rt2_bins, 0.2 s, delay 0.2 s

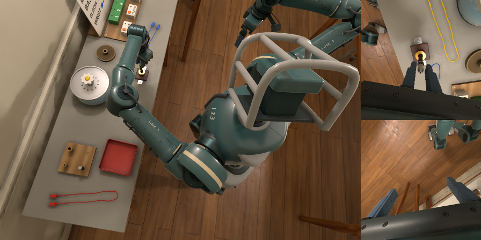R 233 -345 300, 0 0 -100, 0 100 0, 110. L 530 -22 118, 0 0 -100, 99 11 0, 20. Base. Camera 117 338 1026, 10 -29 -95, -75 -65 12

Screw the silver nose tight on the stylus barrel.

0 128 128 128 128 128 128 0 128 128 128 127 128 128 208 128 128 128
